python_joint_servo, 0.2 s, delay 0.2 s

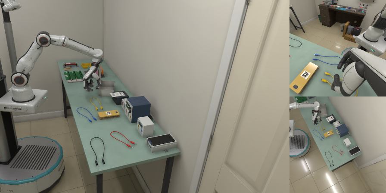R joints -18 27 86 -57 106 151, 623 43 147, 42 -24 -88, -84 -48 -26, 10, tips 24 44 155, 25 90 157, 9 62 105, -14 57 94, -31 56 84. Torso joints 459. Base. Camera 975 -1646 962, 3 90 -44, 100 1 9
arm.servo_j([-0.321, 0.471, 1.499, -1.000, 1.848, 2.644])
arm.gripper.move(0.010)
arm.move_thumb(0.024, 0.044, 0.155)
arm.move_index(0.025, 0.090, 0.157)
arm.move_middle(0.009, 0.062, 0.105)
arm.move_ring(-0.014, 0.057, 0.094)
arm.move_little(-0.031, 0.056, 0.084)
torso.move(0.459)
base.move(0.000, 0.000, 0.000)

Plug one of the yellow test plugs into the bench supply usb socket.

arm.servo_j([-0.304, 0.584, 1.498, -0.956, 1.800, 2.752])
arm.move_thumb(0.024, 0.044, 0.154)
arm.move_little(-0.030, 0.056, 0.085)
